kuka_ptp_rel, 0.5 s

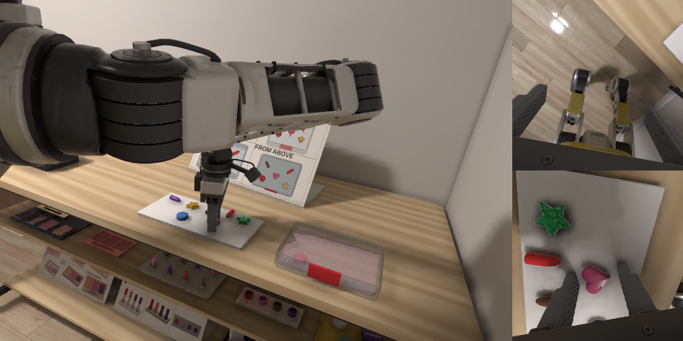R joints 99 63 -123 115 -98 66 -31, 374 -288 20, 0 0 -100, -99 12 0, 44. L joints 119 30 -87 111 120 -97 83, 333 76 310, 0 0 -100, 0 -100 0, 110. Torso joints 386. Base. Camera -264 -298 403, 92 -11 -36, -8 -99 10

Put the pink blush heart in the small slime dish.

R: PTP_REL {A1 2.12, A2 1.98, A3 0.90, A4 1.49, A5 1.37, A6 2.58, A7 -1.12}
R: GRIP(0.5)
L: PTP_REL {A1 0.03, A2 0.00, A3 0.02, A4 0.06, A5 0.03, A6 0.01, A7 0.06}
